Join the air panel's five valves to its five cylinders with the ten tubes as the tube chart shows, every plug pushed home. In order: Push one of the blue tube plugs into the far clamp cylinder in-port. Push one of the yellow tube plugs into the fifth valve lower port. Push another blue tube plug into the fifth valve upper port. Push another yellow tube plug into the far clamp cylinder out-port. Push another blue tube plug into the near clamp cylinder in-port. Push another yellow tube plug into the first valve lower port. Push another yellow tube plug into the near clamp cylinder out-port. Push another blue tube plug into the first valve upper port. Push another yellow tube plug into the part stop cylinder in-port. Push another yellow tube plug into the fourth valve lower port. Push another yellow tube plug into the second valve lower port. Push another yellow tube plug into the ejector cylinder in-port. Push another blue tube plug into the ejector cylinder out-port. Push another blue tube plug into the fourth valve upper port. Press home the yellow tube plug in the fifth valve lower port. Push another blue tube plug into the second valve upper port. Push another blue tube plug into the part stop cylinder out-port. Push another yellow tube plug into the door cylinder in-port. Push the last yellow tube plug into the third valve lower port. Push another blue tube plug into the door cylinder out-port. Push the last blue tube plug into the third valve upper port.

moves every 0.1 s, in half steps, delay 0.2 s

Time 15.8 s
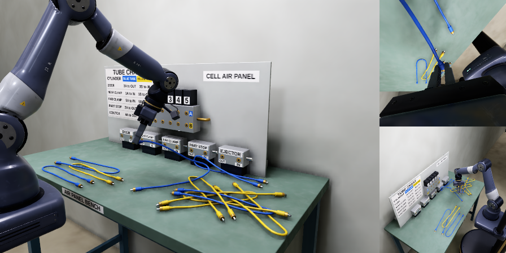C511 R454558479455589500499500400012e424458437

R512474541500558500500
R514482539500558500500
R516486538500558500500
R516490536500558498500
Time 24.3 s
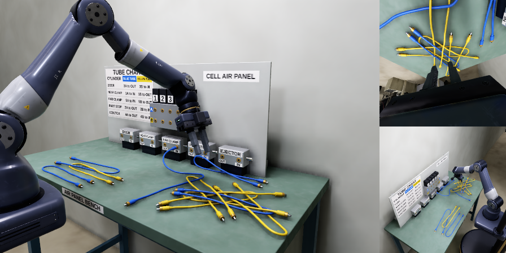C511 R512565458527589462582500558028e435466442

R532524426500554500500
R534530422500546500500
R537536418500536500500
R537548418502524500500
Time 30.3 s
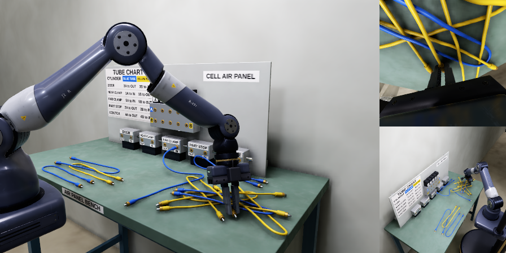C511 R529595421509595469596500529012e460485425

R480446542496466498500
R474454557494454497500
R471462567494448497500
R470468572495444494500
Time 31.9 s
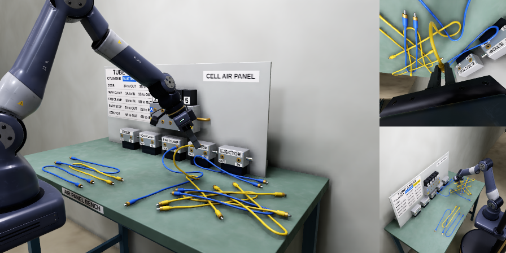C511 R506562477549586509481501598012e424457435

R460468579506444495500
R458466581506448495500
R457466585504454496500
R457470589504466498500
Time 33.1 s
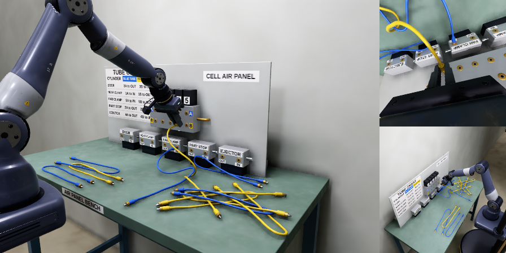C511 R490555523536582545422500562012e420459445

hold
hold
hold
hold
R502500498
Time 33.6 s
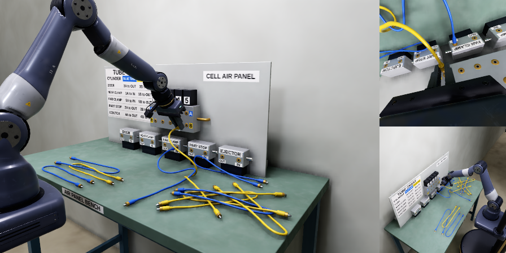C511 R491557524536581546422500562012e422461447

hold
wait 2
R502498500
R505498506498498500500
R509498511
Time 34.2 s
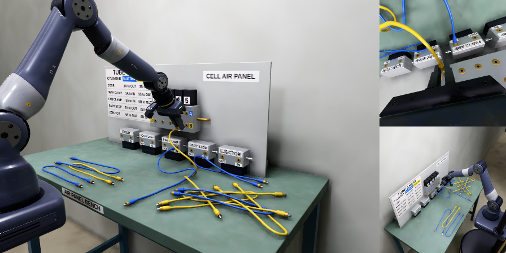C511 R491557524536581546422500562012e422461447

R512496515500498502500
R512496515500498502500
R511498513
R509500509
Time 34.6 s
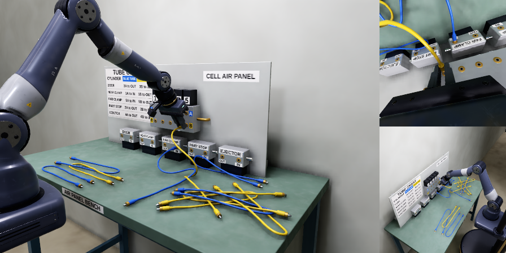C511 R493557527535582545421500561012e423463449

R507500507
R507500505
hold
hold
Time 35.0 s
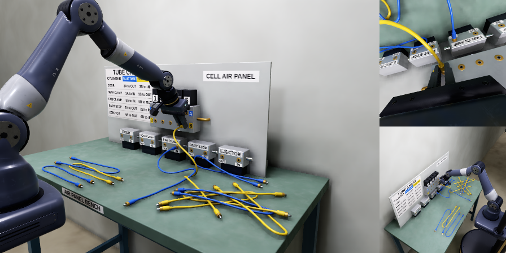C511 R494557528534583545420500560012e425464450

R507500505
R509500507
R509500507
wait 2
R511500511
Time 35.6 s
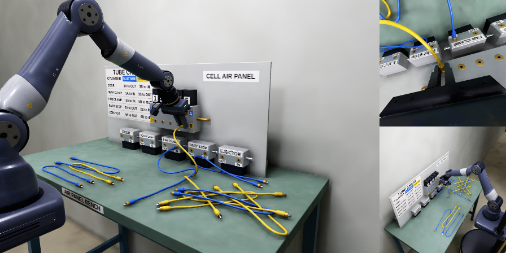C511 R495557529534583545420500560012e425464450

R514500515
R514500515
R513500513
R514500515
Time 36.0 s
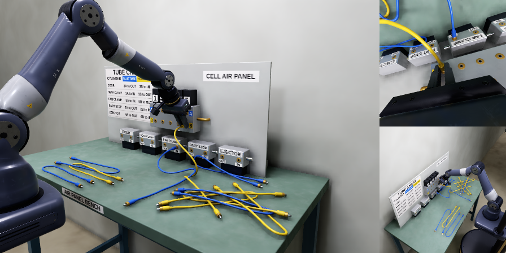C511 R495557530533583544420500560012e426465451

hold
hold
R509500507502500498500
R504500504500500500500
R504498504496500502500
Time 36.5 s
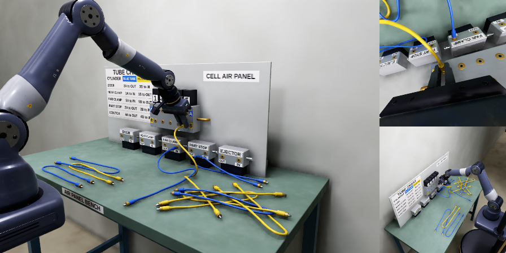C511 R495557530533584544420500560012e426465451

R507498505490500505500
R509498509494500505500
R514498515
hold
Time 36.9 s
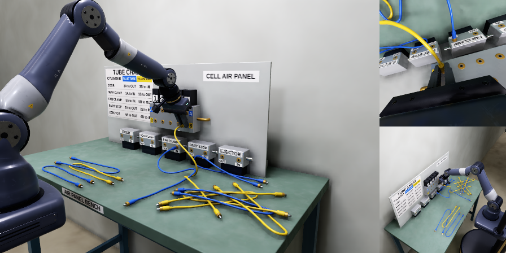C511 R495557529530587540420500560012e426466452

hold
R509498509
R504498504
R500498498
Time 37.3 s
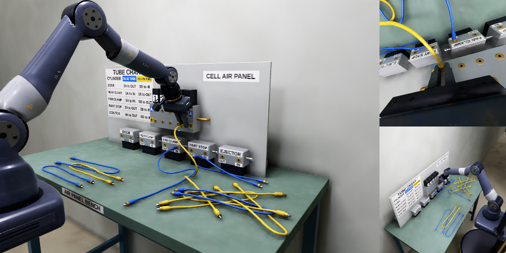C511 R495556529529588539420500560012e427467452

R497498494
R495498492
hold
R497498494498500500500
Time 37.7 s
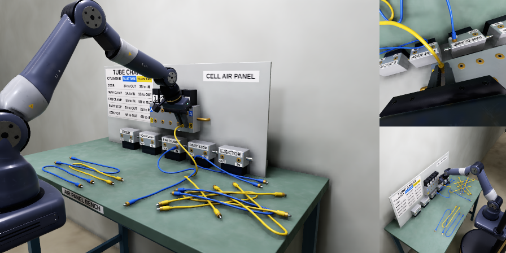C511 R495557529530587540420500560012e426466452

hold
hold
R498498496500500500516
R498496496
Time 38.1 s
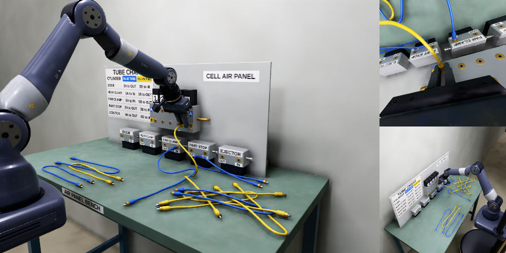C511 R495557529530587540420500560012e426465452

R495488494
R493478491
R488466483
R486458479
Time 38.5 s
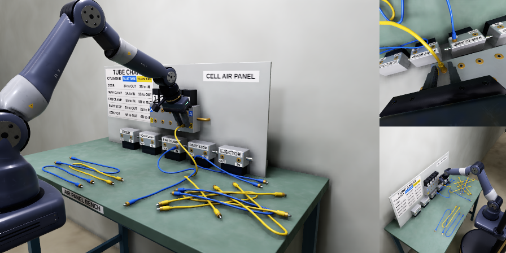C511 R495555529530587540420500560028e425465451

R488460481
R491470487
R495484492
hold
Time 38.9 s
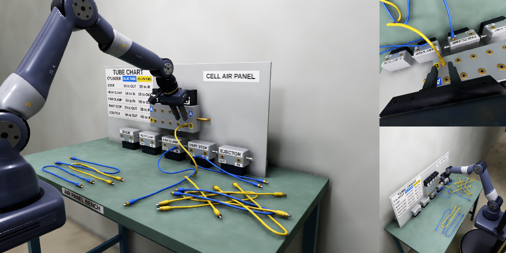C511 R492548526530587540420500560028e422461447

hold
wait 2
R497492494
R495482490
R490470485500502500500
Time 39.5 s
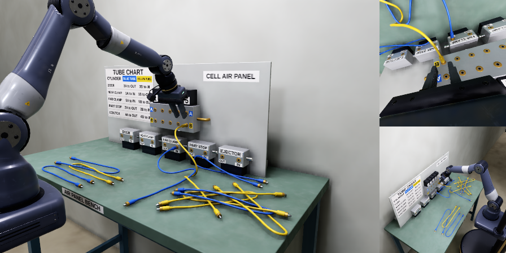C511 R492546525530587540420500560028e421460446

R487462477500506500500
R485460469500516500500
R484464462500528500500
R483478458498540500500
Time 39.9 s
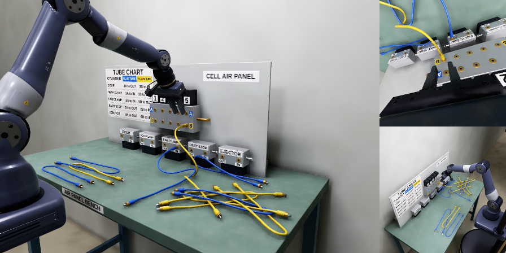C511 R490541522531587539421500562028e418457442

R485494455498548502500
R487506451498554502500
R486510449500556500500
R486514449500558500500
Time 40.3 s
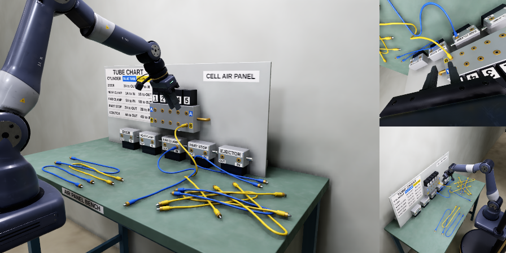C511 R486536513540587529442500581028e411453438

R486516449500558500500
R484520449498558500500
R484520449498560500500
R482522450500558502500
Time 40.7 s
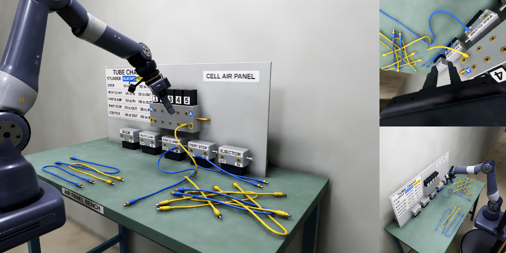C511 R483539503548587510480500598028e408451437

R482522448500558502500
R480522448500558500500
R481524450500558500500
R478524448500560500500
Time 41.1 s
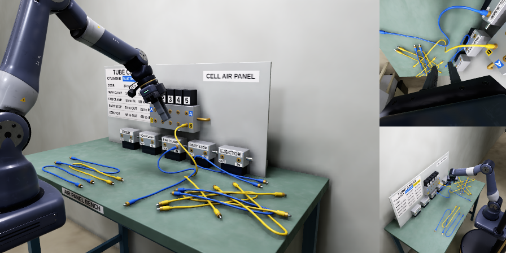C511 R480544492546588488524500597028e408452439

R479524450500558502500
R479524452500556502500
R479526452500556500500
R477528452500558500500
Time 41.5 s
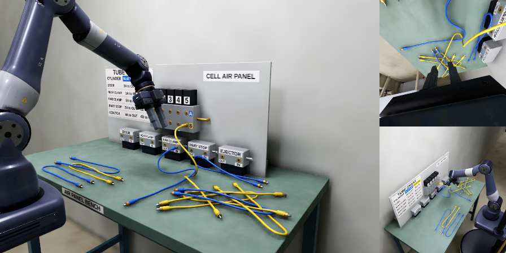C511 R475549481537588470563500577028e410454441

R477526454500558500500
R477526452500558500500
R477528452500558502500
R475530454502558502500
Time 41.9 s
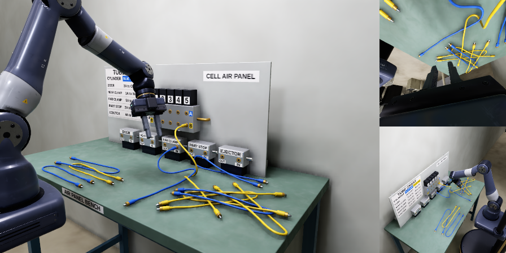C511 R470555471521588458590500544028e414455442

R475530456502558500500
R475530456500556500500
R475534454500556500500
R472540449500550500500
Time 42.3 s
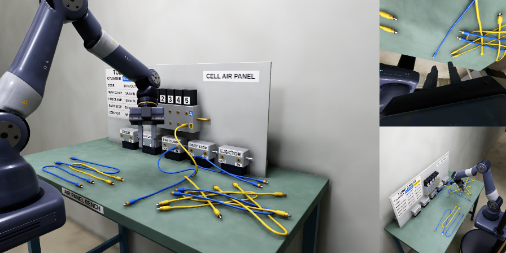C511 R465562462501589454600500502028e418457442

R472548443500542500500
R473562441502528500500
R476572444502518500500
R481570458500510500500
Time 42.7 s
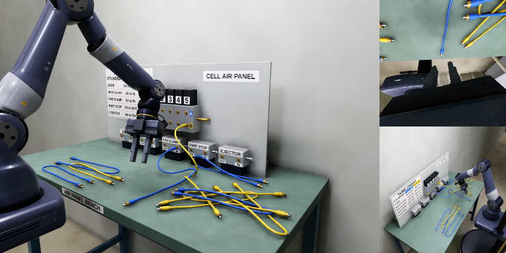C511 R460571451484589457594500465028e423458439

R489560473
R495544487
R497528494
hold
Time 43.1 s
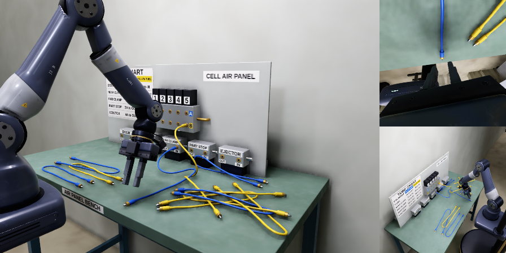C511 R456586442480589459590500456028e430462440

R500502500
hold
hold
hold
hold
